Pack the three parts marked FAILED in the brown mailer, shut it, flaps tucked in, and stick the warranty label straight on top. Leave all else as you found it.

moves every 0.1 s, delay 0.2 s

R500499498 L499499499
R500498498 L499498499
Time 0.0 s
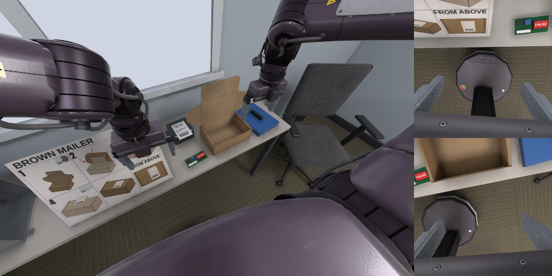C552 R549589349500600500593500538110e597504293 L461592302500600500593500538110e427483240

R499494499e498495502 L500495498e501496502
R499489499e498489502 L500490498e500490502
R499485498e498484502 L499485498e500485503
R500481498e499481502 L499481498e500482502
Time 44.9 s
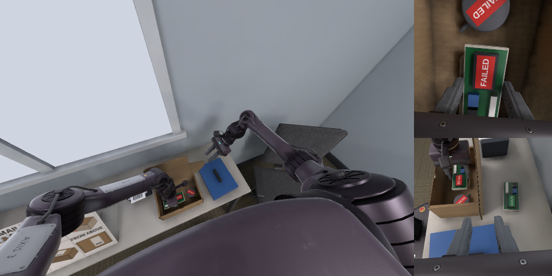C552 R502665346436572473462500592032e581604301 L454712303500600500538500408055e412592266

hold
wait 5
L500499498
hold
L499499498
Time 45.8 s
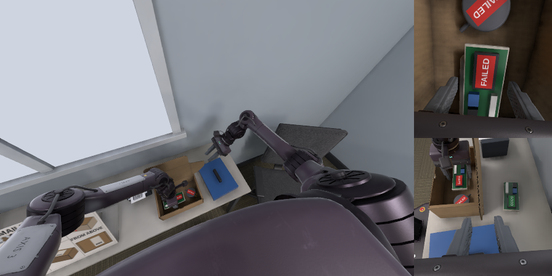C552 R502665346436572473462500592032e581604301 L454712303500600500538500408071e412593266

hold
hold
L500480499e492488504
L499462499502500500500e482478503
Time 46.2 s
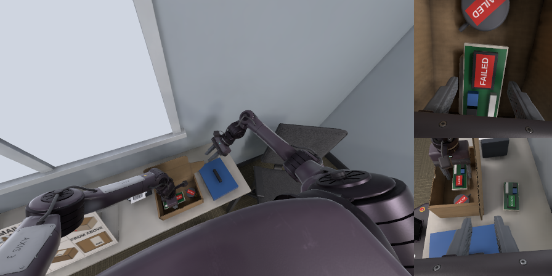C552 R502665346436572473462500592032e581604301 L454712303500600500538500408071e412592266

L496458498508502501500
L493460496513503500500
L487458490512503497500
L481456486509502495461
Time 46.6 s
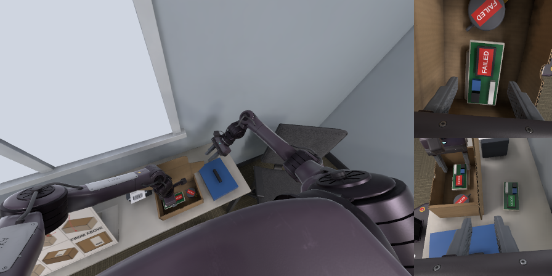C552 R502666346436572473462500592032e580604300 L454700303499600505537505407071e404585265

L476456486506502493500e460469464
L473457488503502491500e463467459
L471458492501501490500e468468456
L469459496501501489500
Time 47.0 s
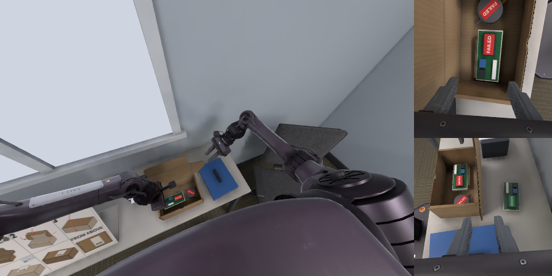C552 R502665346436572473462500592032e581604301 L446681299506598519535516408071e386573252

L467462502500501489500
L464467507500501488500
L460478513499500488500
L458489517498499488500
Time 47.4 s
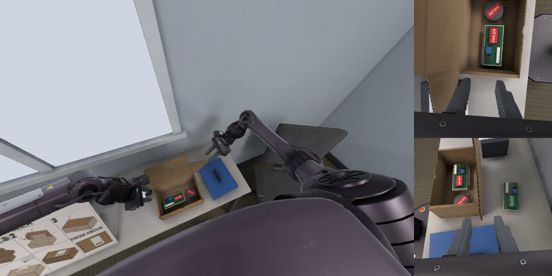C552 R503665346436572473462500592032e581604301 L433663298522595521536512407032e375561233

L461499519498499488500
L467506518498499490500
L481505510
L494501502500500499500
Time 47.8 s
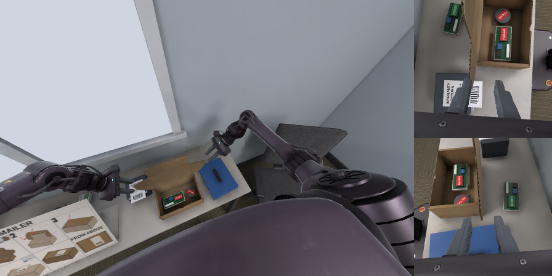C552 R503665347436572473462500592032e581604301 L415658305539590519538503407032e374558227

hold
hold
hold
hold
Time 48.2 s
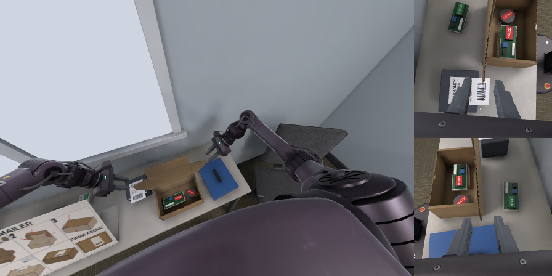C552 R503665346436572473462500592032e581604300 L410659308543588518538500408032e374559229

L501501500
hold
hold
hold
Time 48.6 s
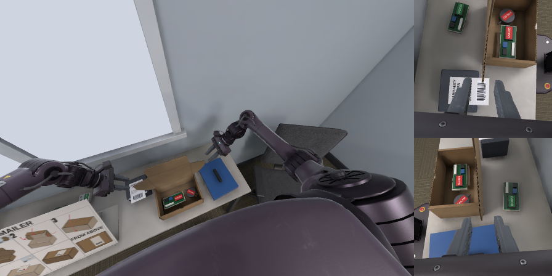C552 R503665346436572473462500592032e581604301 L410659308543588518538500408032e374559230

L501499499
Le501508501
Le502517496
Le502517496
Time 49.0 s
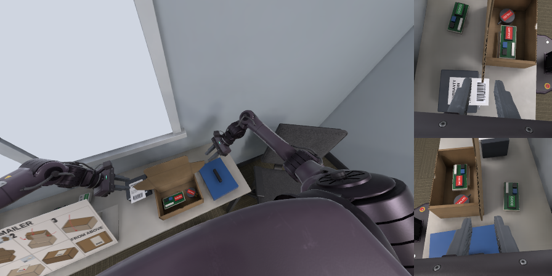C552 R503665346436572473462500592032e581604301 L411659308543588518538500408032e374559230

Le503518496
Le503517498
Le504517498
Le505518498
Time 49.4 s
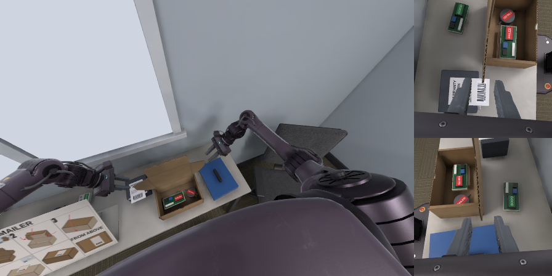C552 R503665346436572473462500592032e581604301 L411659308543588518538500408032e375566227

Le505518498
Le506519499
Le507519499
Le507518499
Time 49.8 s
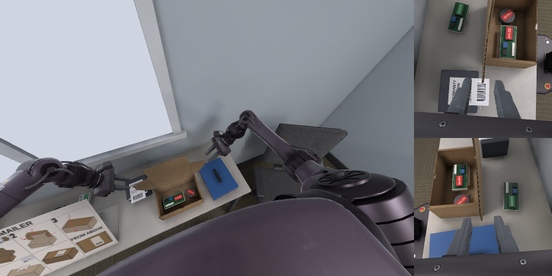C552 R503665346436572473462500592032e581604301 L411659308543588518538500408032e377573225

Le508520500
Le510521500
Le511521501
Le511520502
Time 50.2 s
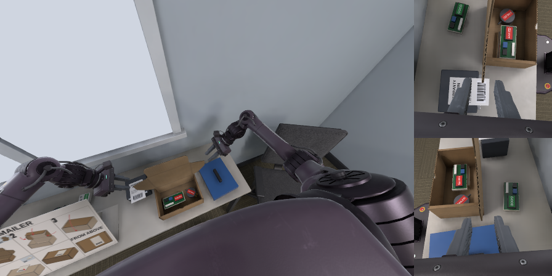C552 R503665346436572473462500592032e581604301 L411659308543588518538500408032e379582223

Le513521503
Le511516503
hold
hold
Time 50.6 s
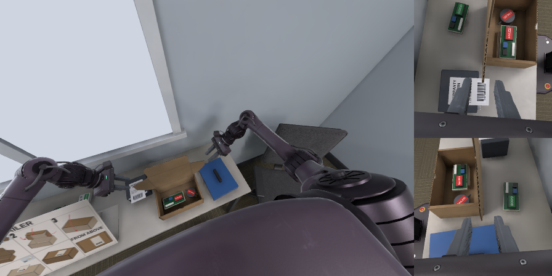C552 R503665346436572473462500592032e581604301 L411660308543588518538500408032e384591222

R493508493e499500502 L506510500e500500504
R486517488e499499502 L511521501e499499506
R485519489e497499503 L512524502e500499508
R486517492e494499504 L510521503
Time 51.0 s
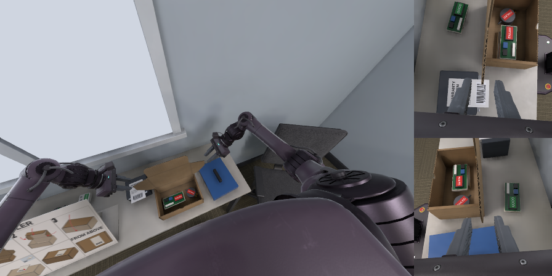C552 R500668345436572473461500592032e581604301 L412663308543588518538500407032e385592223

R486516493e492500505 L511519503
R487514493e491502503 L510517502
R493508495e493502502 L506510501
R498502498 L502503499
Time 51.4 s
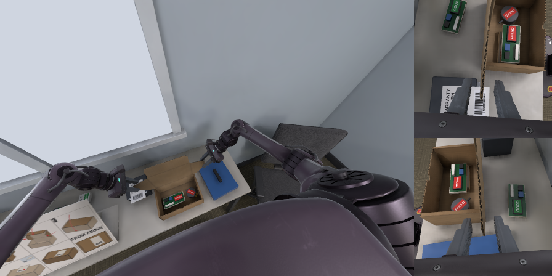C552 R494676341436572473462500592032e580604302 L417672310543588518538500408032e386593225

hold
R501499498500501500496 L501499499500500500496
hold
R501499499500500500500
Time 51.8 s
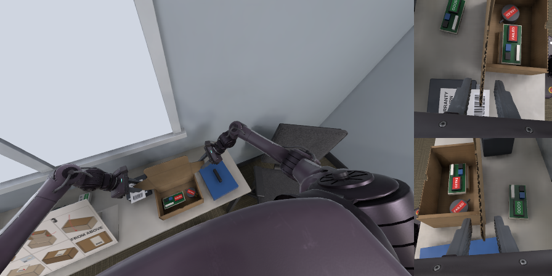C552 R492677341436572474462500592032e578604302 L418674310543588518538500408032e387595226

hold
R500500499500500500496 L500499499501500500496
hold
R501499499500500500496 L500499498500500500496
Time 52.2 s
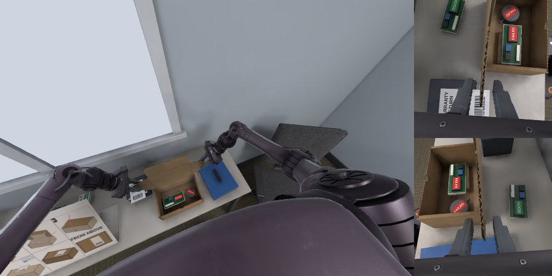C552 R493677341436572474462500593024e579604302 L418674310543588518538500408024e387595226

hold
R501499499500500500496 L501499499500500500496
hold
R500499499500500500496 L501499499500500500496
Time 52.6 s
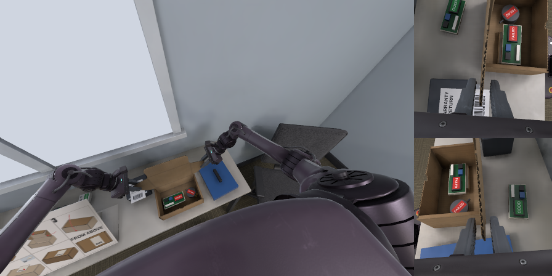C552 R493677341436572474462500593016e579604302 L418674310543588518538500407016e387594226

hold
R500499499501500500497 L500500499500500500497
hold
R501500499500500500497 L501499499500500500497
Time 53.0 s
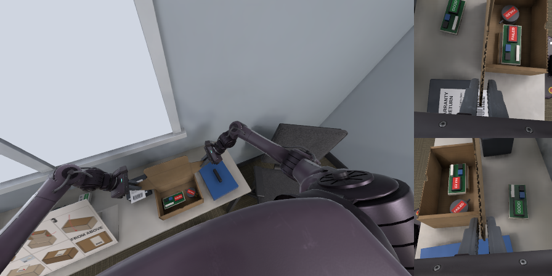C552 R492677341436572474462500593007e579604302 L418674310543588518538500407008e387595226

hold
R501500498500501500500 L501499499500499500500
R502500495500508500500 L502499496500492500500
R503500492500515500500 L504499493500485500497
